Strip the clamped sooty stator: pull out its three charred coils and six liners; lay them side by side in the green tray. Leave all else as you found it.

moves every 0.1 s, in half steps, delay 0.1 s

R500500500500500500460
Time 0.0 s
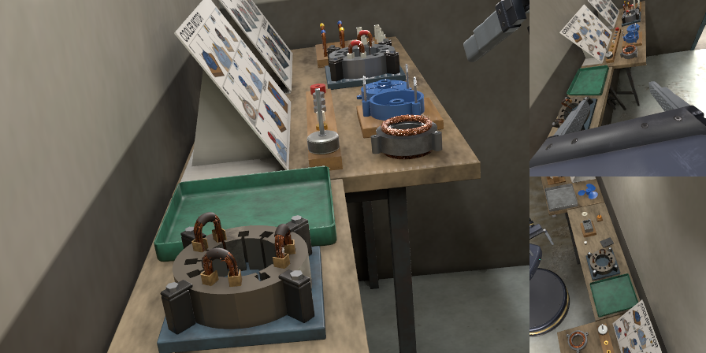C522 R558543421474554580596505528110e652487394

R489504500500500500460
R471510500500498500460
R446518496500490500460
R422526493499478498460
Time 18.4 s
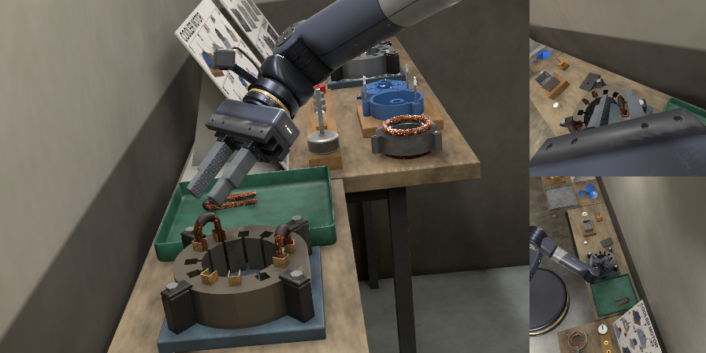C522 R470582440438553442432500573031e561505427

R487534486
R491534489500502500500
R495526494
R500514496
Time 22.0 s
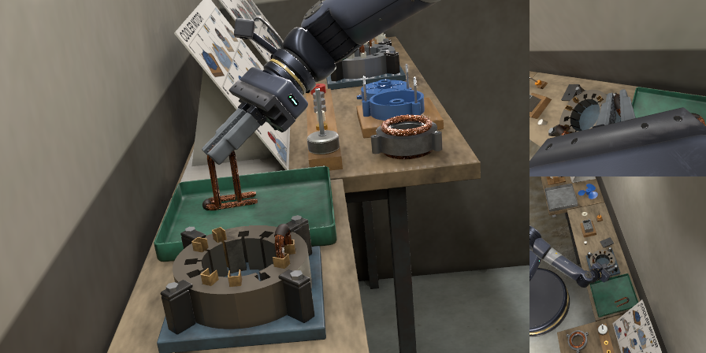C522 R473577462422553468462500593011e569501428

R518522569508536494500
R514522562515534489500
R510524557518532487500
R506528552518532486500
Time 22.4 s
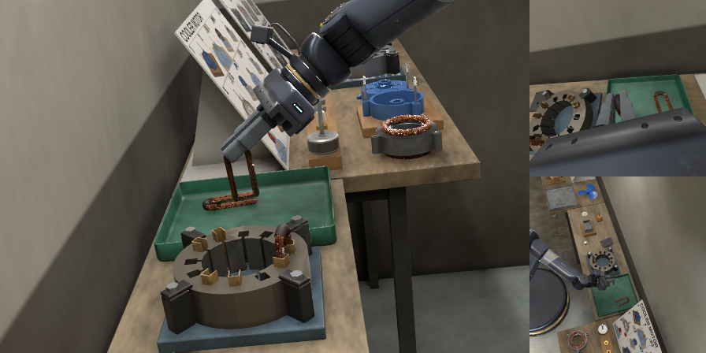C522 R475583476420560494487493599011e571499428

R502538548517528484500
R495546544515524485500
R493544534510514489500
R489536520504506494500
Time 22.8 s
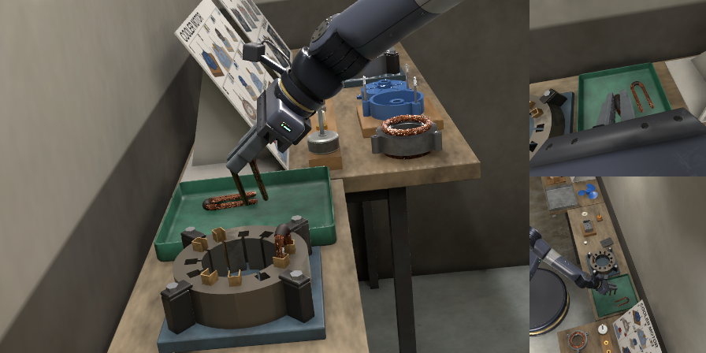C522 R475592485428568513502484599011e567503429

R472522510
R454516505502500499500
R447520504502500499508
R445530505
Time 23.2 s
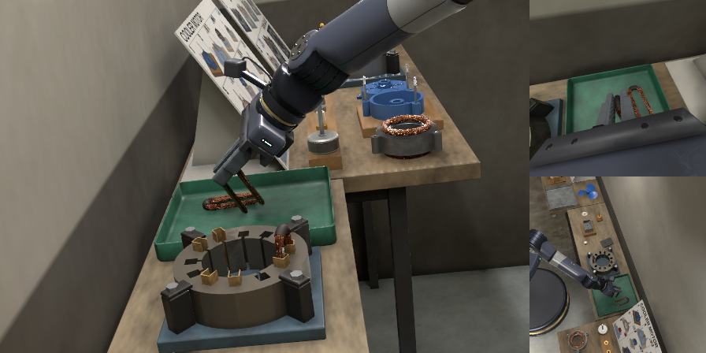C522 R466596487429569514503482598012e560509431

R450540507
R456544509
R466542507
R480536505499500503514
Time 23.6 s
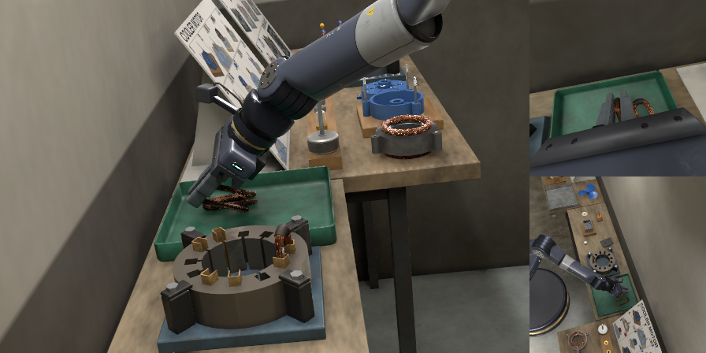C522 R456606489429569514503482598012e553519434

R497520499496500502507
R509504491494500501525
R515496480483500501500
R516496473474500501500
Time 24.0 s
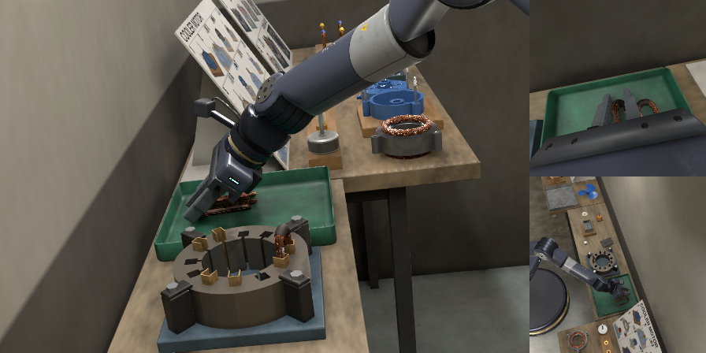C522 R457608487429569510503489599032e553521435

R512498482478500501500
R506498493
hold
hold
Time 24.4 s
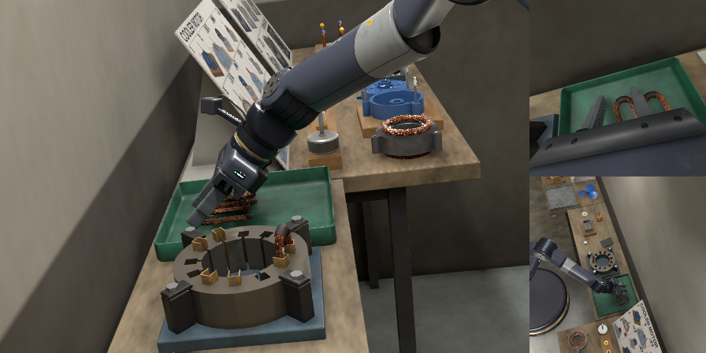C522 R458608485428570503503499600046e554520435

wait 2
R503482497
R505462491500498500497
R510436483501492502500
R516422473499486503500
R521424469498478505497
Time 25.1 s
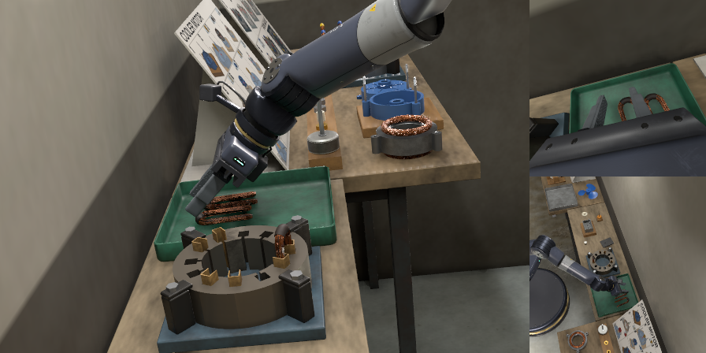C522 R459599482428569501499498600043e558513432

R523440463499468507500
R526454460498464510497
R528462455498464510500
R531470451497464508497
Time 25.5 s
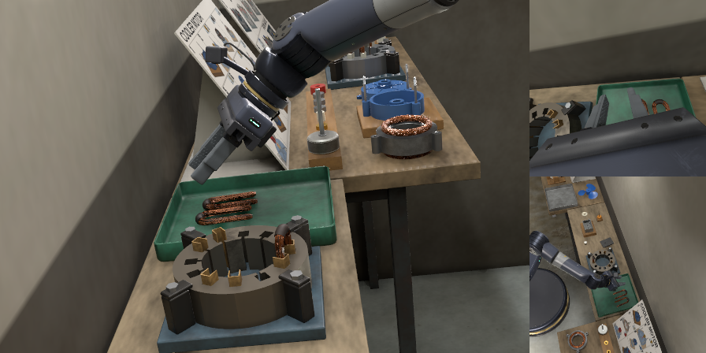C522 R464587474426565483477499597037e563508432

R532474449495464509500
R533482446494464507497
R532486444494462507500
R533490446496462506500
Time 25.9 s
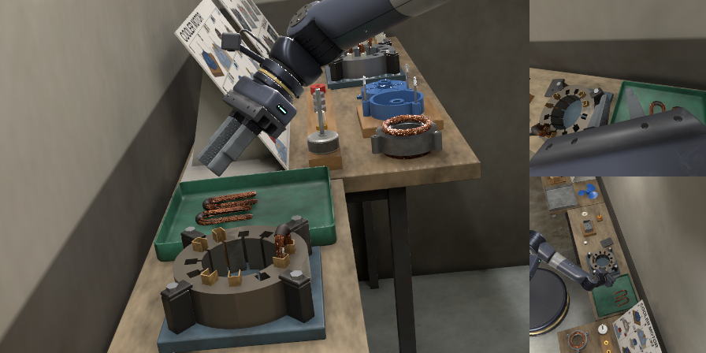C522 R471582463429560462452499588031e565506432

R535492445495464504500
R536494442496464502500
R535496441500462500500
R534498443500462500500
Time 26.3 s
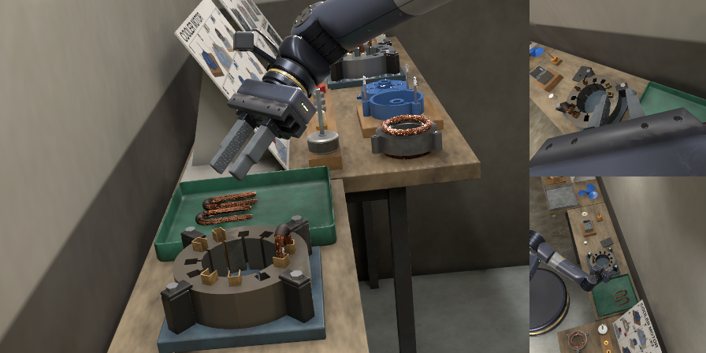C522 R477580453439557445433500574031e565506432

R534498443499462498500
R534498443499464498500
R535498441500464500500
R538500439500464500500
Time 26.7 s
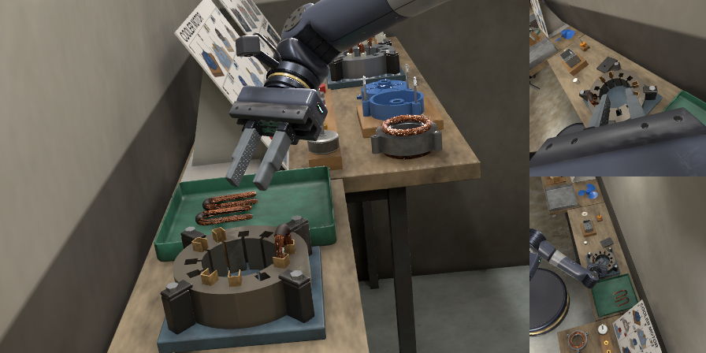C522 R485580439459557429413500550031e563505429

R539502436499466498500
R535502445500478500500
R527502457500488500500
R516500477
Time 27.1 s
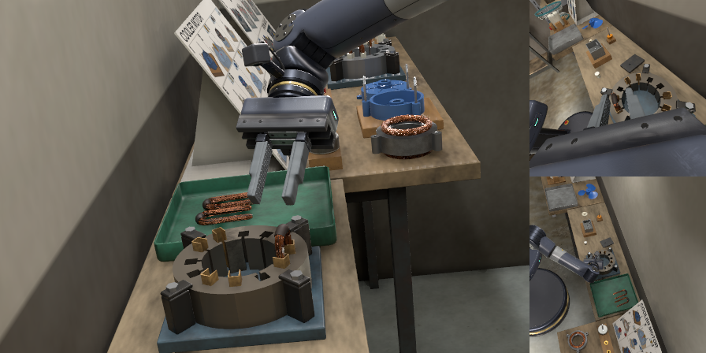C522 R492580427474557422405500532031e563502425

R506500493
hold
hold
hold
R500512489
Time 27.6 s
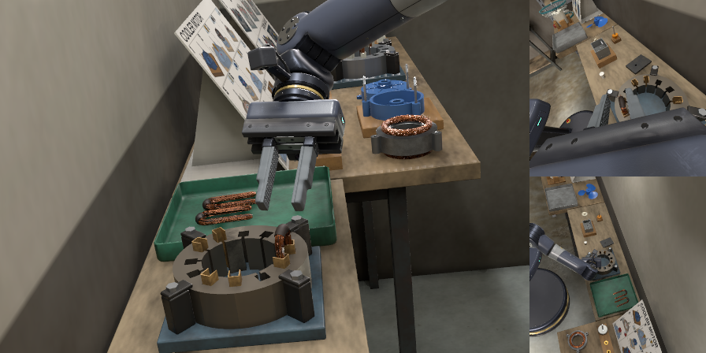C522 R493581425475557422405500530031e563502424

R496526482
R495538480
R497540484
R498532490
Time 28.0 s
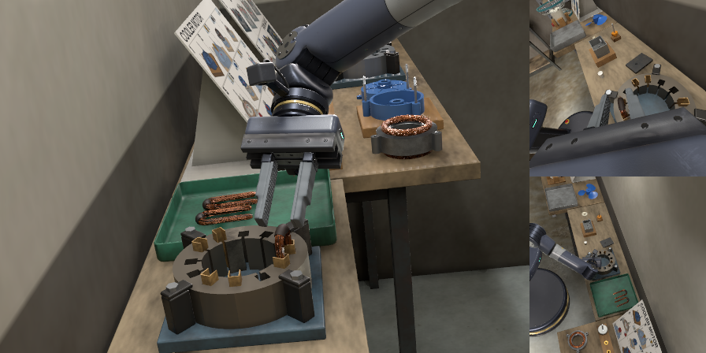C522 R492587422475557422405500530031e561504424

R500520496
hold
R502502499
hold
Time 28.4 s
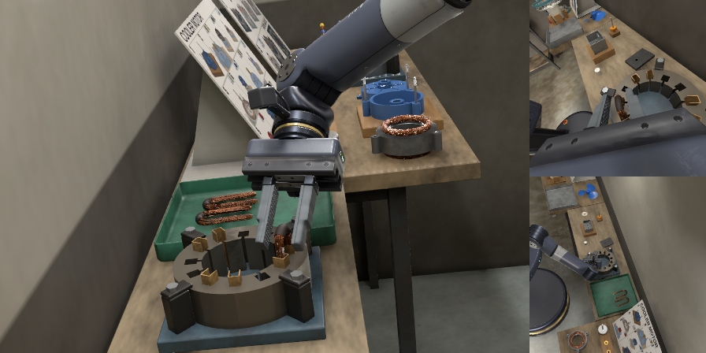C522 R492591421475557422405500530031e560505425

R502498499500500500469
hold
hold
hold
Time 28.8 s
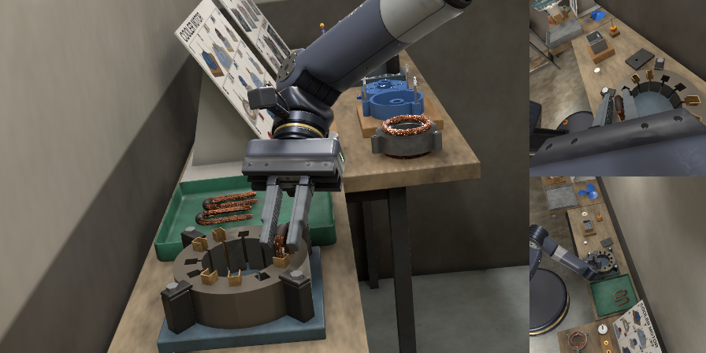C522 R491591421475557422405500531012e560505425

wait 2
R504496498
R504492498
R504486498
R504478498
R504464500
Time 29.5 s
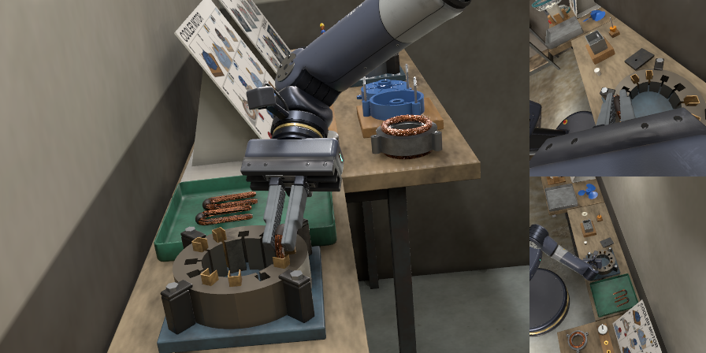C522 R491590420475557422405500530011e560504424

R503460501
R502450499
R502446499
R502450499
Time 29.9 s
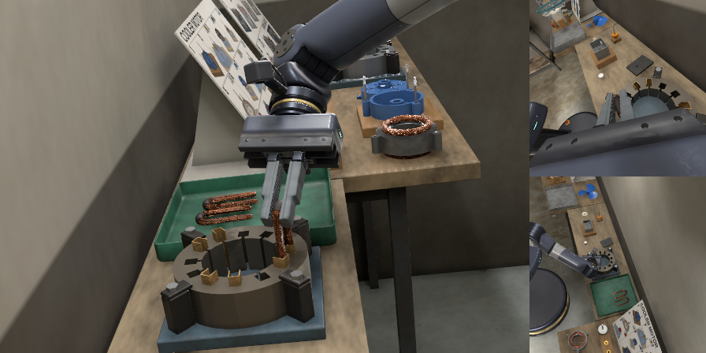C522 R492581421475557422405500531011e564500422

R502462499
R502474499
hold
hold
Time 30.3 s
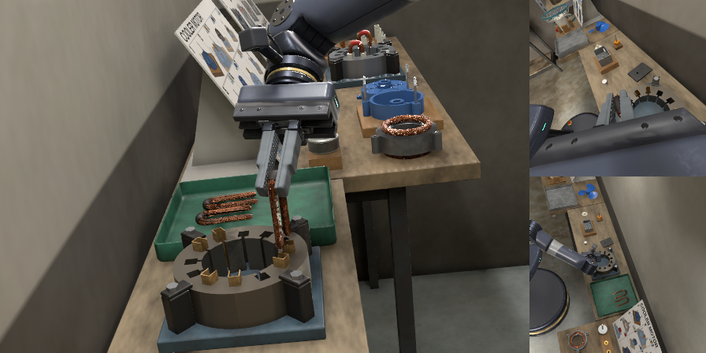C522 R492574421475557422405500530011e565499420

hold
R497492517500504500508
R491486535500510500500
R490490546500520500500
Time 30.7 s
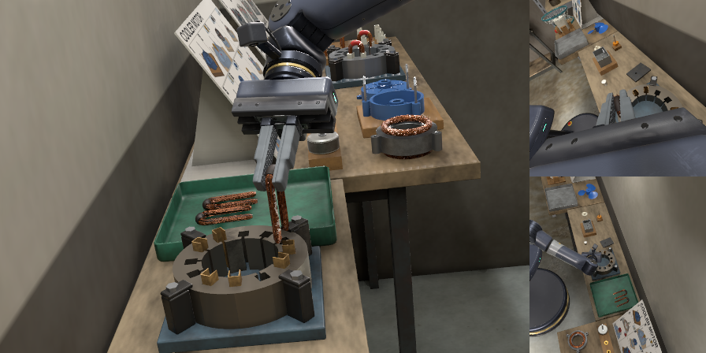C522 R490572424473557422406500534012e565499422

R488496551501530502500
R488498551501536502500
R489502549500536500500
R491506548500536500500
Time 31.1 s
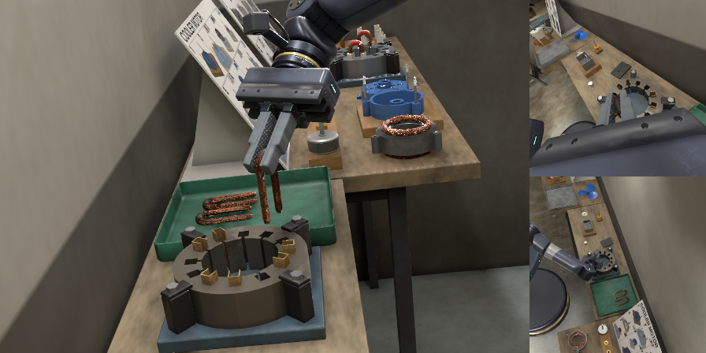C522 R487572435455557431417500555012e569498424

R491506548501538502500
R491508548500538500500
R491510548500538500500
R490512546500538500500
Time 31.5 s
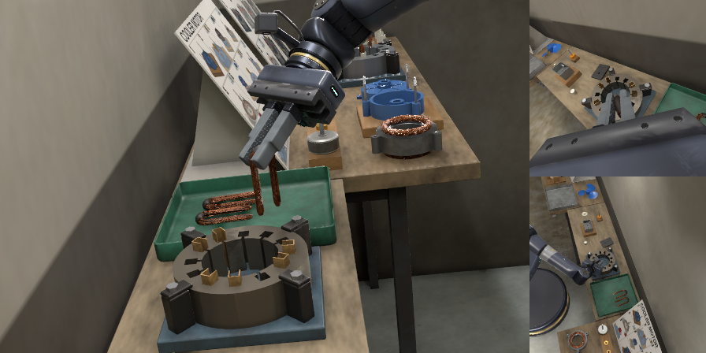C522 R485575446437557447435500576012e572497425

R492512545502536499500
R489514544504536500500
R488514542508536499500
R489516540511536495500
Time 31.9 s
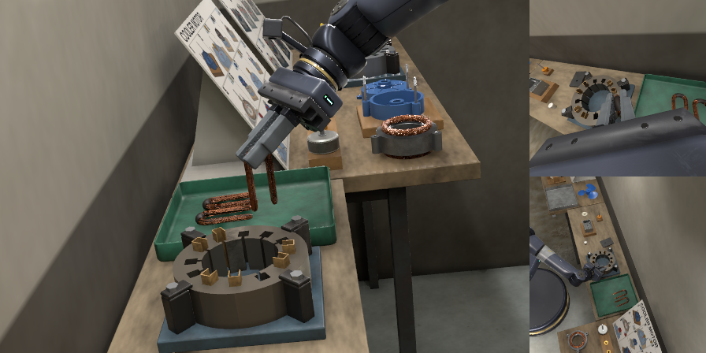C522 R482578456426558467458498591012e574495424

R489516538512534492500
R488518536514534492500
R488520536514534492500
R487524534513534490500
